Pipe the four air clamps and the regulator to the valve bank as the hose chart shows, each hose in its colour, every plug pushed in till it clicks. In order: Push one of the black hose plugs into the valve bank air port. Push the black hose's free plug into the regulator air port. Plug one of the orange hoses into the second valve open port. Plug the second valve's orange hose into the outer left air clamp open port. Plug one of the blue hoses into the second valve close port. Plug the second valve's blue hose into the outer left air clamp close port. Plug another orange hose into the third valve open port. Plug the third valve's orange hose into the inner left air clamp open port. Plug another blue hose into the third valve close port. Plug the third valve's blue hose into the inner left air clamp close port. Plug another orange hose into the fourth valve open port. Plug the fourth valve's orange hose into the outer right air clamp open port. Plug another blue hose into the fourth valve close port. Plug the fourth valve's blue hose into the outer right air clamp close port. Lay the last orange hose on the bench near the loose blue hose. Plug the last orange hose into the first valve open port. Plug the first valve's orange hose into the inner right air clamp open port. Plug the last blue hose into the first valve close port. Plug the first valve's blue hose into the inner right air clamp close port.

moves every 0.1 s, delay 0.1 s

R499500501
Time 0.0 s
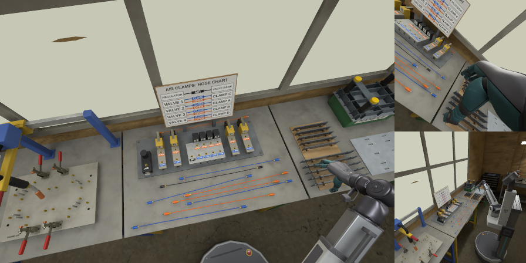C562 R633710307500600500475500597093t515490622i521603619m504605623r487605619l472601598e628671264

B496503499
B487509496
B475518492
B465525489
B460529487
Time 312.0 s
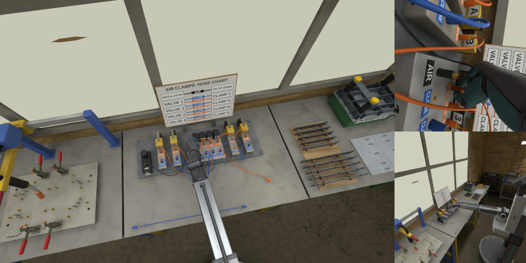C562 R494771374548567556422503563000t516538621i516562622m506534582r492530574l483531565e499733306

Rt500511497i500491498m501499496r500499497l501500497
R501499500t500507498i500495499m500500499r500500499l501500500
Rt500498499i499500500m500501503r500501503l499501504
Rt499492500i499504501m499503507r499502505l499501505
Rt499492500i499504501m500503507r499502504l499501505
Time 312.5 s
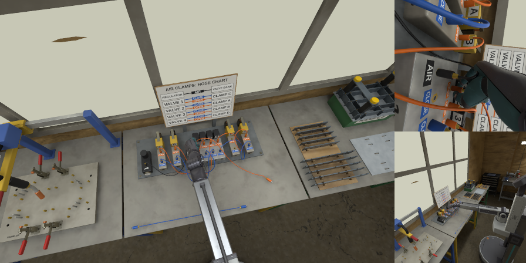C562 R494771374548567556422503563000t516535622i516563622m507534582r492530575l483532566e499732306

Rt499493500i499504500r500501503
Rt500498500i500501500m500501502l500501502
Rr500500501l500500502
Rl500500502
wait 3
Rt500503500
Rt500505500i500498500
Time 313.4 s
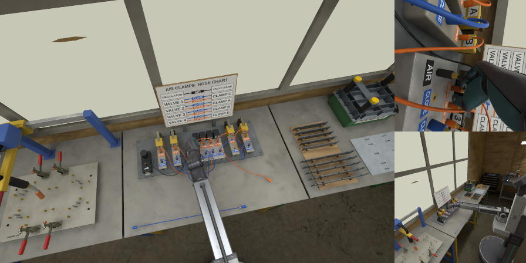C562 R494771374548567556422503563006t515530622i515566623m506537587r491532579l482532570e499732306

hold
Rt500504500
Rt500504500i501497499
Ri501495499
Rt500503500i500501500
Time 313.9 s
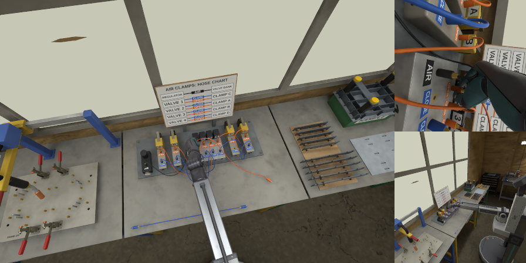C562 R494771374548567556422503563000t515536622i516563622m506537587r491532579l482532570e499732306

Rt500502499i499503501
Rt501511496i501494499m500499497r500499496l501500498
Rt502518492i502484496m500498496l501499496
Rt502520491i503481495m500498496r500499496l502499496
Rm500498496r500499496l501499496
Rt502520491i503481494m500498496r500499496l501499496
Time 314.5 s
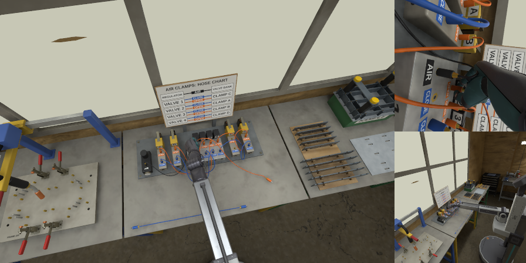C562 R494771374548567556422503563000t515539621i516562622m506535583r491530574l483531565e499732306

Rt502521491i503480494m500498496r500499496l501499496
Rt501515495i502487497m500499496r500499496l501500496
R500501500t501510497i501492498m501499496r500499496l501500497
R501503500t501511497m501499496r500499496l500500497
R501505500m500499496r500499496
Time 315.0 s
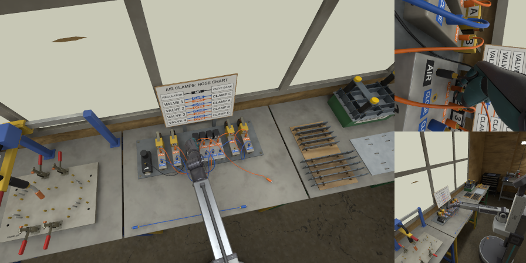C562 R494771374548567556422503563000t514539622i516563622m507533578r492529569l484530559e499733306

R501506500t502513495i502489497m500499496r500500496l500501498
R501507500t503515494i502486496m500499496r500500496
Rt504517493i503484496m500499496
Rt505518492i503482495m500499496r500500497
Rt505520491i503479494m500500496
